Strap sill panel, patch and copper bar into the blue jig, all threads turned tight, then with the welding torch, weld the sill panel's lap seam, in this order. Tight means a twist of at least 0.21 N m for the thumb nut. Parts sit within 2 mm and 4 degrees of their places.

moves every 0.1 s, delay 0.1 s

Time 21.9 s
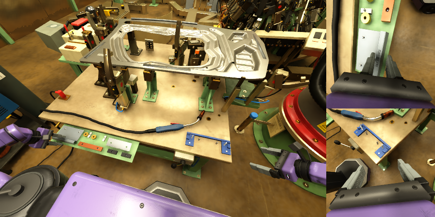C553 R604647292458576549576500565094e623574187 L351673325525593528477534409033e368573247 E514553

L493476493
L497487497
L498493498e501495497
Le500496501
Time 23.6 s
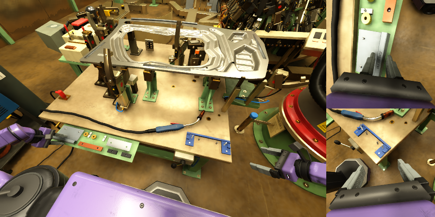C553 R604646292458576549576500565094e623574187 L353679328526593527477533409033e367576254 E514553

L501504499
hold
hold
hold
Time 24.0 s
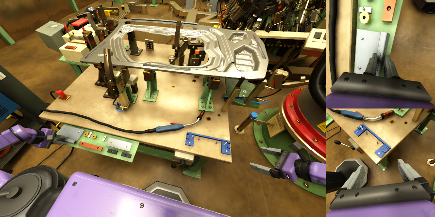C553 R604647292458576549576500565094e623574187 L353680328526592529477535409023e367576254 E514553

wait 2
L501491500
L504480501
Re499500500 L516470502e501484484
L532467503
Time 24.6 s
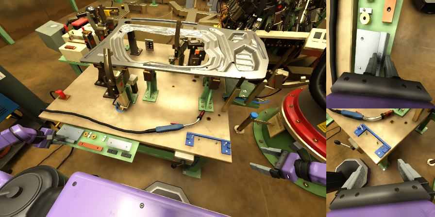C553 R604646292458577549576500565094e623574187 L354677327526593528477534409023e368574251 E514553

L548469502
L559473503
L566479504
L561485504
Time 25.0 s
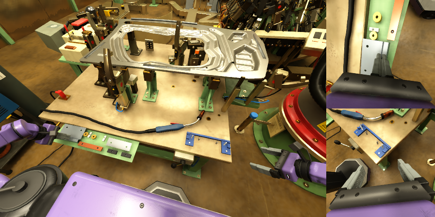C553 R604646292458576549576500565094e623574187 L368668329525593528477534409000e368569245 E514553

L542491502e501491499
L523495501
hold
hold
